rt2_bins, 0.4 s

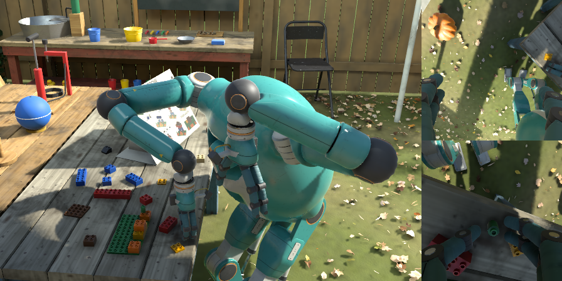R 316 38 23, 2 6 -100, 27 96 6, 31, tips 0 -24 145, 12 25 146, -12 25 146. L 355 339 325, 0 0 -100, 0 -100 0, 126, tips 0 75 145, 12 -74 147, -12 -74 147. Base. Camera 915 1045 887, -51 -75 -43, -83 56 0

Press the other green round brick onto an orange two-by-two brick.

0 128 128 128 128 128 128 216 128 132 128 128 124 128 128 124 128 128 128 128 128 128 128 0 128 128 128 128 128 128 128 128 128 128 128 128
